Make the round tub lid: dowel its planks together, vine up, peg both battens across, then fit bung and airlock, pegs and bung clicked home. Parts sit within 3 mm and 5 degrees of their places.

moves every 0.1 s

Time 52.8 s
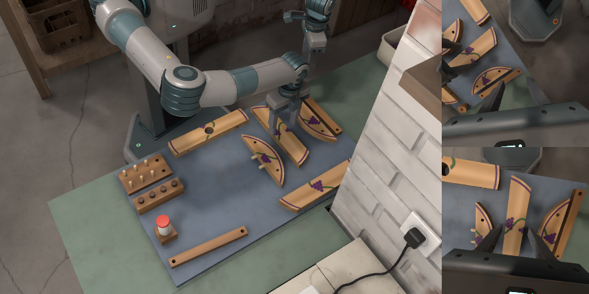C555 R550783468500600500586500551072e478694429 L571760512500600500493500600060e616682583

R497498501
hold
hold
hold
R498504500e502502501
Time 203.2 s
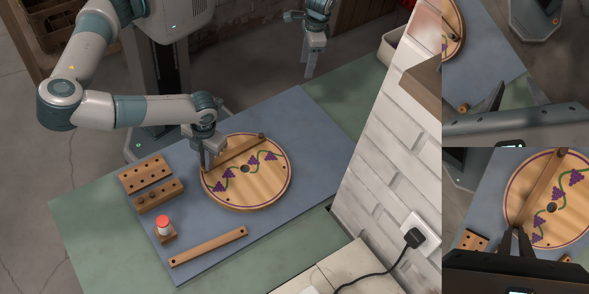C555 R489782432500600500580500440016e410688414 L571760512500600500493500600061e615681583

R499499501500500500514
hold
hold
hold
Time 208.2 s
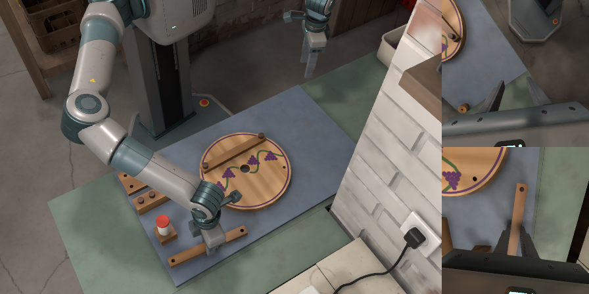C555 R492790370500600500542500409025e422697413 L571760512500600500493500600061e615681583

R506457510500499499500
R513452520500498500500
R524459535500497500500e509476503
R535472549501496500500e519480503
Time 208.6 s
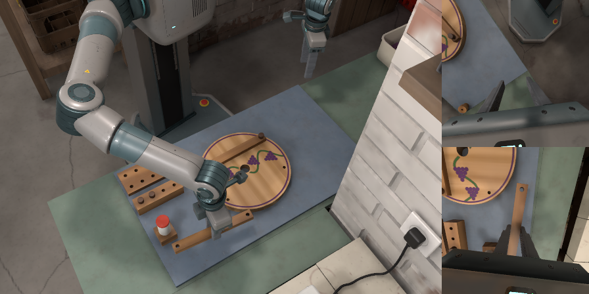C555 R497776377500600499544499410025e421690413 L571760512500600500493500600061e615681583

R543485561501495500500
R548493568501495500500
R548497568500495500500
R546498566500495500500
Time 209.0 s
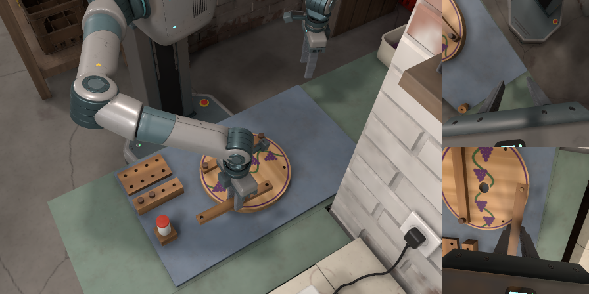C555 R512774398500600499549500413025e429686414 L571760512500600500493500600061e615681583

R542499561501495500500e540496506
R538501554501495500500e539496507
R531509544
R523517534500497499500
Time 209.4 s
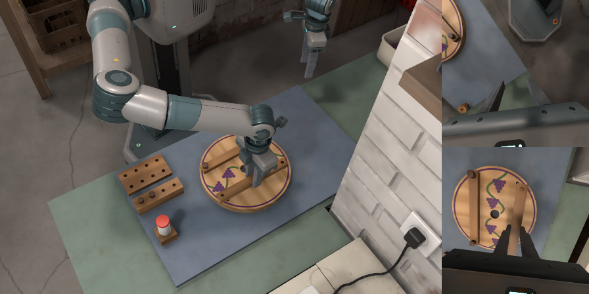C555 R525775415499600500553500415025e442684416 L571760512500600500493500600061e615681583

R514524522
R507525511
R502521505
R500515502
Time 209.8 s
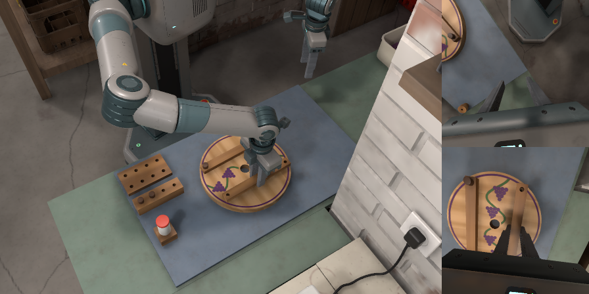C555 R527783419500600500554500416025e446688417 L571760512500600500493500600061e615681583

R499509501500500500500 L499499501
R499504501
hold
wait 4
R499501501
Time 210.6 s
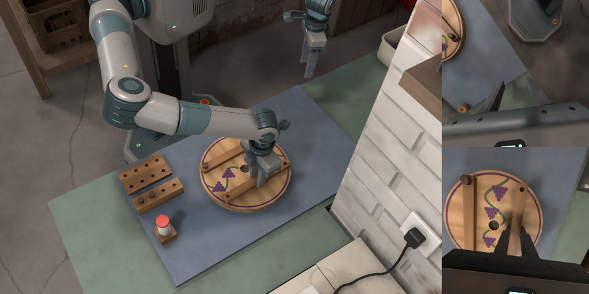C555 R527785419500600500554500416025e447690417 L571760512500600500493500600061e615681584

R500503501
hold
R500502500500500500513
R499500500
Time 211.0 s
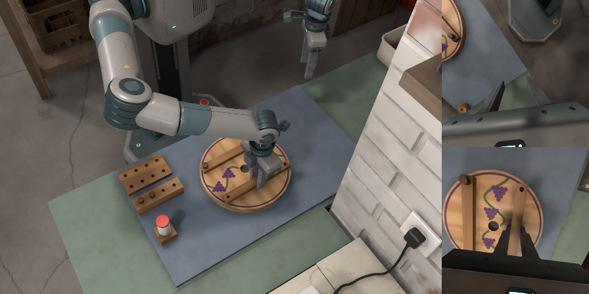C555 R528786419500600500554500416031e447690417 L571760512500600500493500600061e615681584

hold
hold
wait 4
R499497501
R498485501
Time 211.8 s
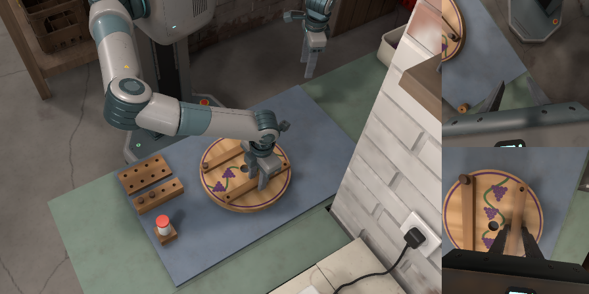C555 R527786419500600500554500416038e447690417 L571760512500600500493500600061e615681584

R495472500
R485467498
R470471496
R449482493e452487494
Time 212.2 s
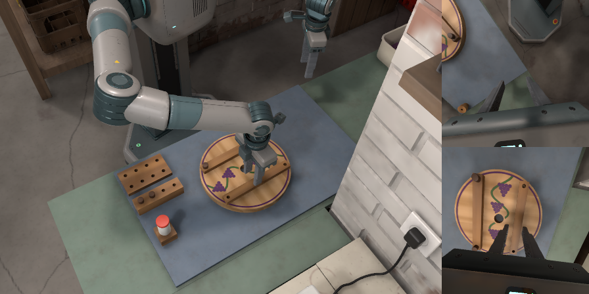C555 R522776419500600500554500416038e442685416 L571760512500600500493500600061e615681584

R431491490500501500500
R418497488
R413500487
R413501487501501500500e416505504
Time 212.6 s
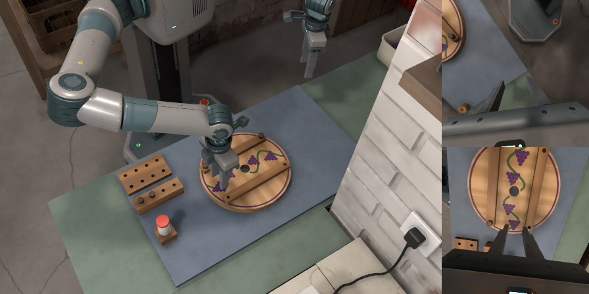C555 R496775414501600499553499415038e417684414 L571760512500600500493500600061e615681584

R416501488
R422501489
R428501491500501501497
R436501492
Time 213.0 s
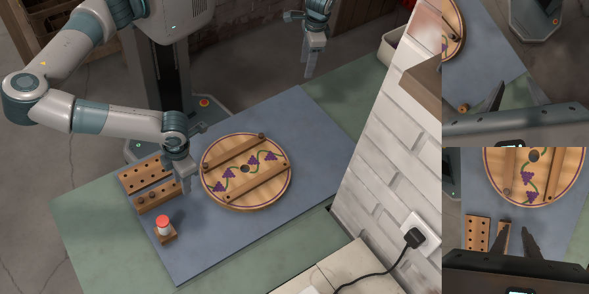C555 R470776410501600500552500415035e390687418 L571760512500600500493500600061e615681584

R444501493
R453500494
R462500495
R470499496
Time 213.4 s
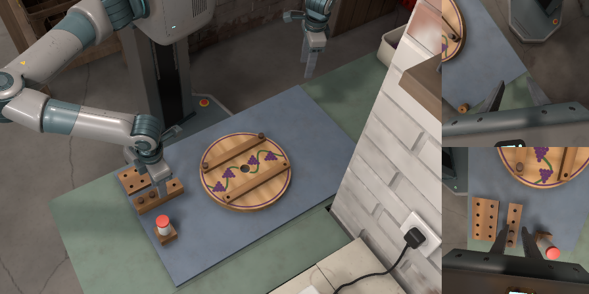C555 R455776408501600500552500415035e374691424 L571760512500600500493500600061e615681584

R477499497e484502508
R486499499
hold
hold
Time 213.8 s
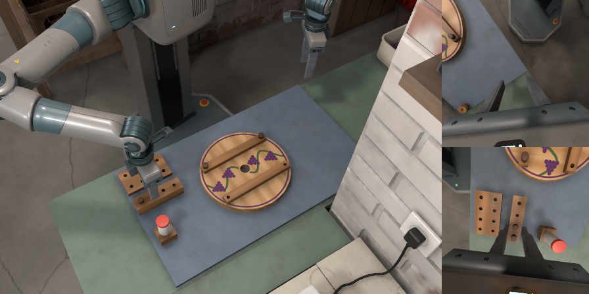C555 R450777407500600500552500415035e369692426 L571760512500600500493500600061e615681583

hold
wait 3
R500507501
R500514500
R499517500
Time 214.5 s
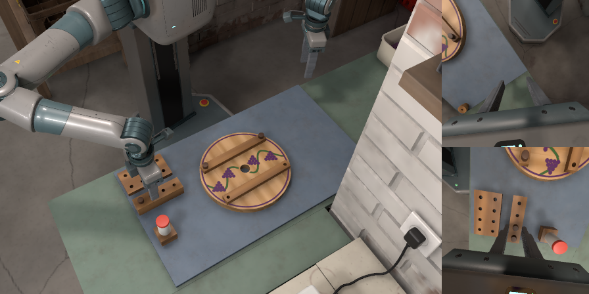C555 R450779407500600500552500415035e369692426 L571760512500600500493500600061e615681583

R499514500
hold
R500503501500501500473
hold
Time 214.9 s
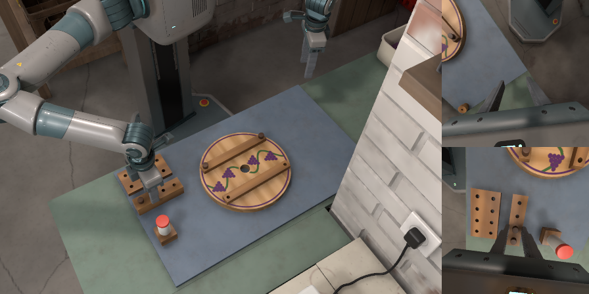C555 R450782407500600500552500414020e370694426 L571760512500600500493500600061e615681583

hold
hold
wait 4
R500497501
R500485501
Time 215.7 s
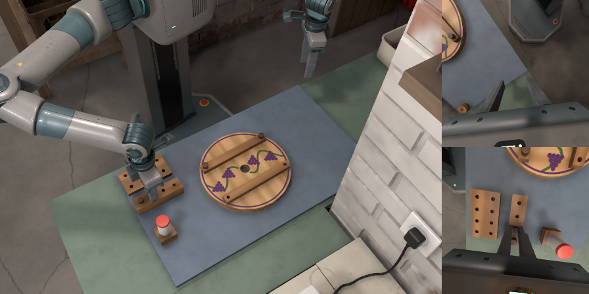C555 R450782407500600500551500414016e370694425 L571760512500600500493500600061e615681583

R500471501
R500456501
R502448502
R510450504e507479499
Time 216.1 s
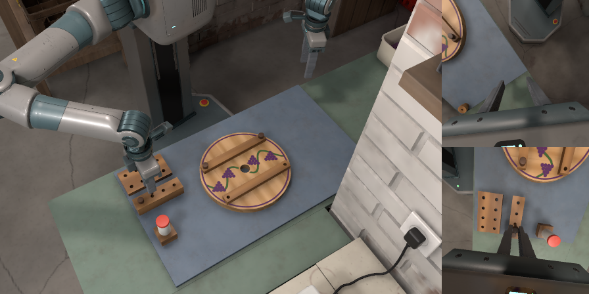C555 R451769407500600500551500414016e368691427 L571760512500600500493500600061e615681583

R521458508e521477493
R540473512e540476485
R558486517e555476480
R572495520
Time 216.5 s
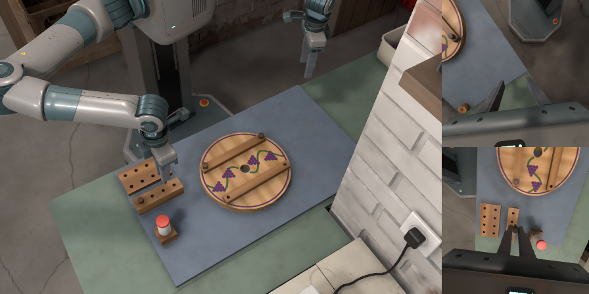C555 R464760411499600500551501414016e378683423 L571760512500600500493500600061e615681583

R580498523
R583500524
R584500525e586487487
R584501525e587488493
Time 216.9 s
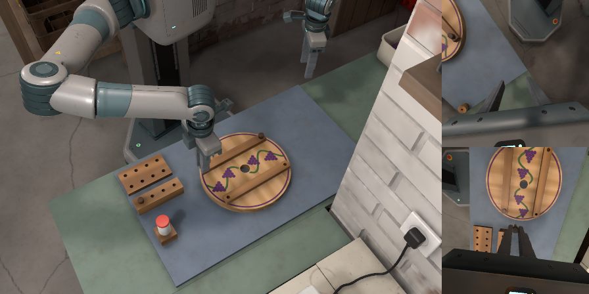C555 R491760418499600500551501414016e405677417 L571760512500600500493500600061e615681583

R584500524e587489499
R584501524
R583500523
R579501523
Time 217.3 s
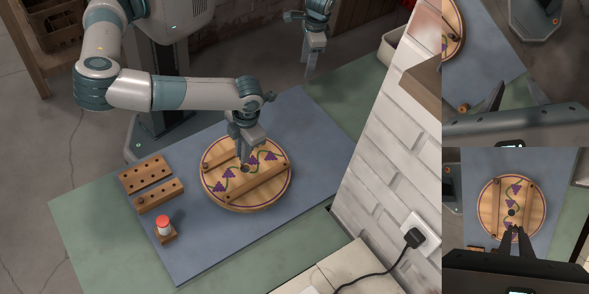C555 R519761425499600501551501414016e433675417 L571760512500600500493500600061e615681583

R575500521
R568501519
R560502517e561506519
R548510514
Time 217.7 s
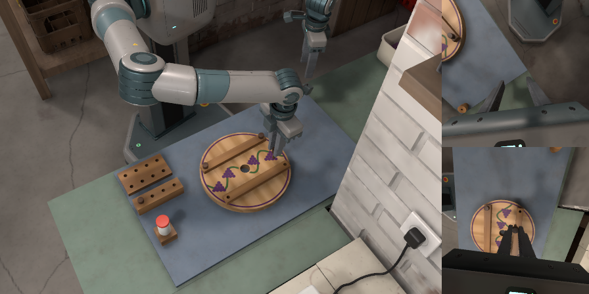C555 R542762431499600501551501414016e457676422 L571760512500600500493500600061e615681584

R537517510
R522524506
R511525503
R503521501
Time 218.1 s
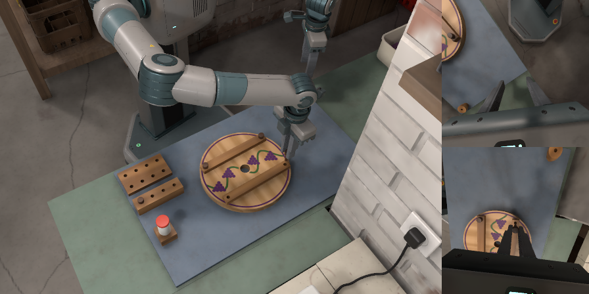C555 R550769433500600500551500414016e467681426 L571760512500600500493500600061e615681584

R500516501
hold
R499504500
hold
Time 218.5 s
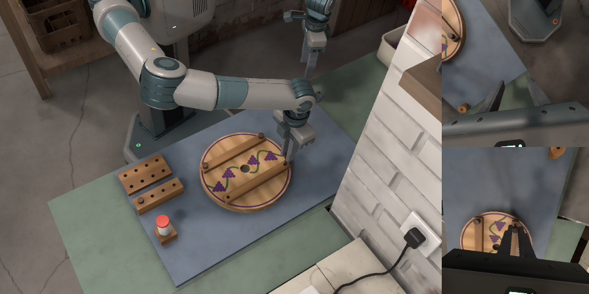C555 R550772434500600500551500414016e467683425 L571760512500600500493500600061e615681584

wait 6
R498499500
hold
hold
hold
R498502501
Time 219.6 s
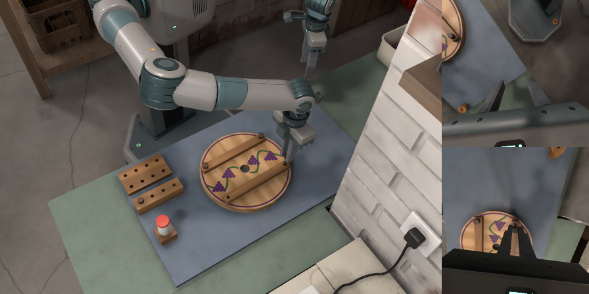C555 R549773433500600500551500414016e467683425 L571760512500600500493500600061e615681584

R498505501
R498509500500500499500
R498510500
R498510500
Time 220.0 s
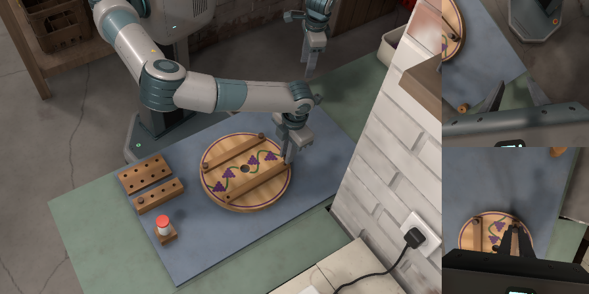C555 R549775433500600500551500414016e467685425 L571760512500600500493500600061e615681584

R498510500
R498513500500500500500
R497519501500500501500
R497524501
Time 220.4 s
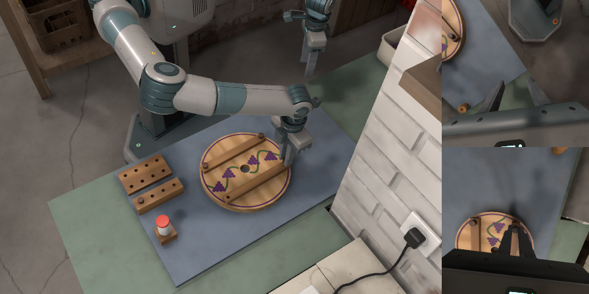C555 R549779433501600500551500414016e467687425 L571760512500600500493500600061e615681584

R496524501
R496524501
R496518501501499502500
hold
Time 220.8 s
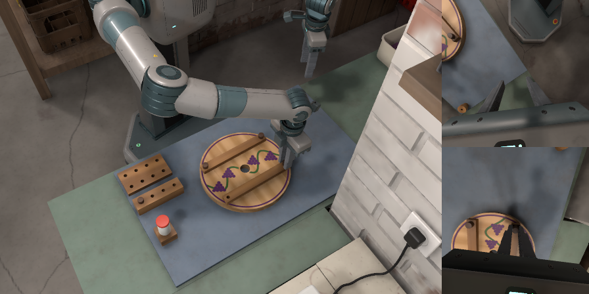C555 R549782433501600500551500414016e468689424 L571760512500600500493500600061e615681583

hold
hold
hold
hold
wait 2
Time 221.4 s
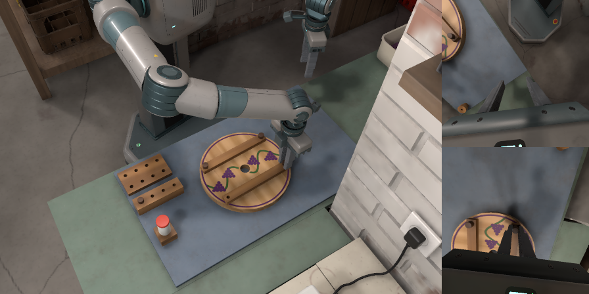C555 R549782433500600500552500414016e468689425 L571760512500600500493500600061e615681583

R497506501500500500500 L508503485
R498500500 L517508470500499500500
R499499500 L528514451500498500500
R499499500500500500514 L536518439500498499497e494513458
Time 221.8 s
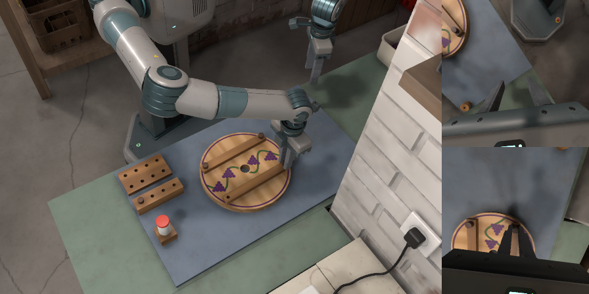C555 R549782433500600500552500414016e468689425 L576762504499600500492500600061e615683579

L540520431500498499500e491514451
L542522428499497499500e488517447
L542522428e485520445
L542521431499497499500e482521445
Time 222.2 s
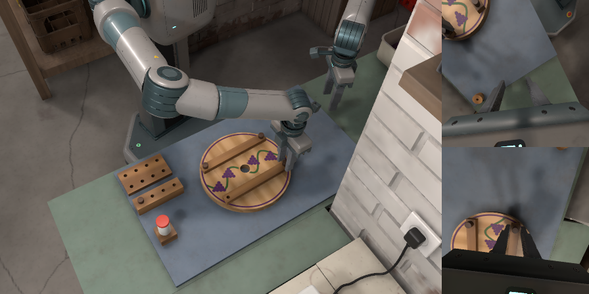C555 R549782433500600500552500414030e468689425 L590769481499600501489499599058e612688562

R499498501 L539520435e479522445
R499496501 L536518440499498499500e476520446
R498485501 L531516447e475521450
R496473500 L527514454499498498500
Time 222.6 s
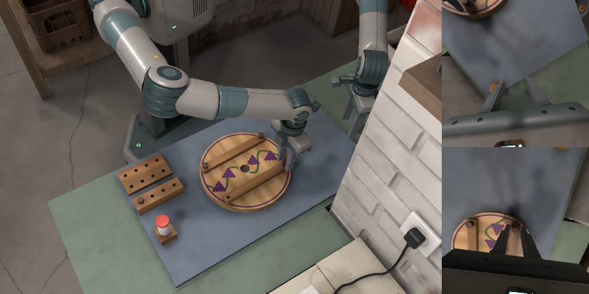C555 R549781433500600500552500414030e468688425 L602776461498600501487499599058e604694545

R487466497 L523511461
R475467494e475480493 L519509468
R456477488e460483487 L515507474
R439488483e443488482 L511505481499499499500
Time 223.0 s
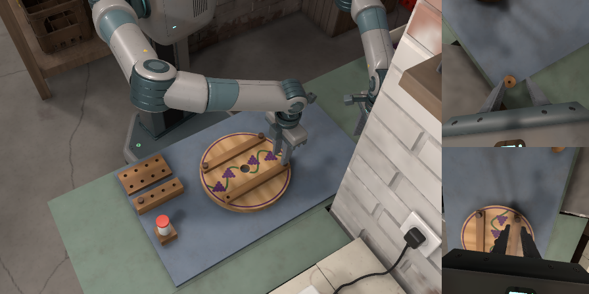C555 R543771431500600500552499414030e460681422 L609779449499600501486499599058e597699532

R425495479e431494480 L507503488
R419498478e424497482
R417499478
R416499478
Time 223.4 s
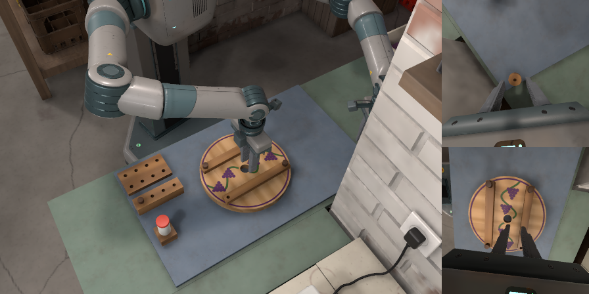C555 R517770424501600500552499414030e435679416 L611780446500600501485499599058e594701529

R416499477
R416500477e418508500
R416500477e419510505
R417499478500501501503e422511510
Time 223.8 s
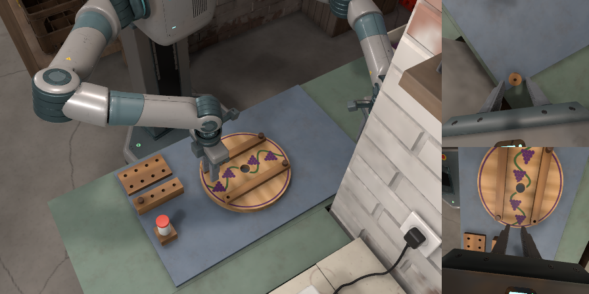C555 R490770416501600500552499415030e407681416 L611780446500600500485500599058e594701529

R420499479e426514514
R425499480e432515517
R432501482e438515519
R439503483
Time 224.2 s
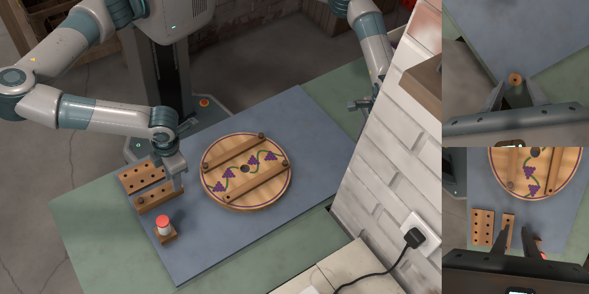C555 R464770409501600500551499414033e381686421 L611780446500600500485500599058e594701529

R447507486
R455510489
R463512491
R471512493
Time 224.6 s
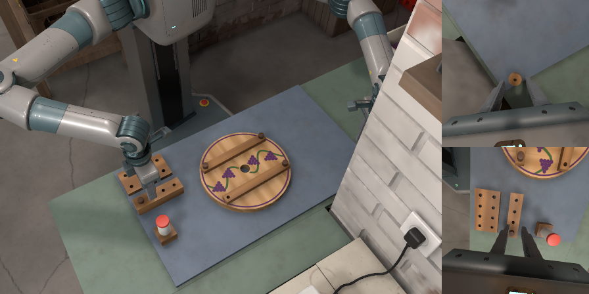C555 R448773404501600500551500414033e367692427 L611780446500600500485500599058e594701529

R479510495
R486506497
R492503499
hold
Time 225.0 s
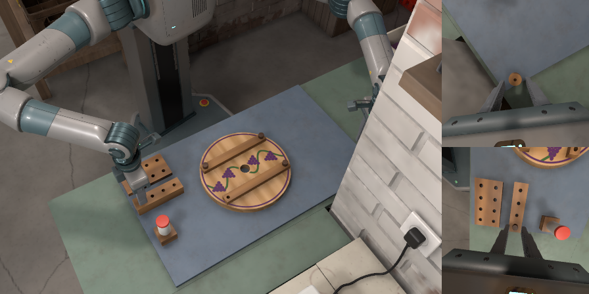C555 R443776402500600500551500414033e363694429 L611780446500600500485500599058e594701529

hold
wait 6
R501498502
hold
hold
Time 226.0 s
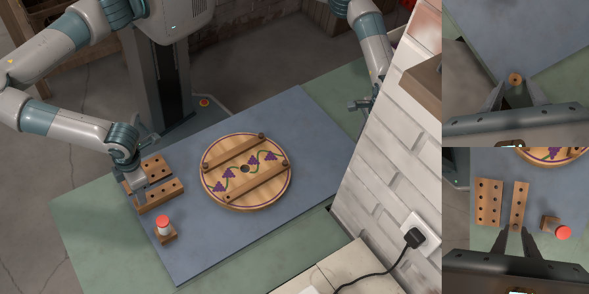C555 R443776402500600500551500414033e363694430 L611780446500600500485500599058e594701529

hold
R501507502
R501514502
R501517502
R501514501
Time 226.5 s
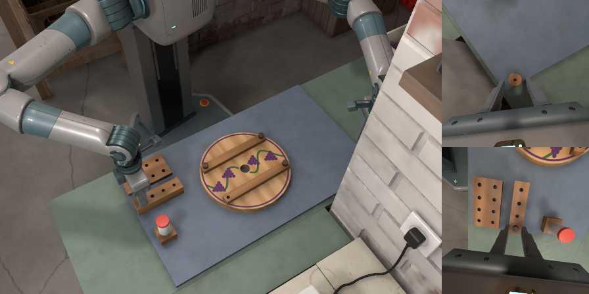C555 R443780403500600500551500414033e363695429 L611780446500600500485500599058e594701529

R500508501
R500503501500500500475
hold
R500499501
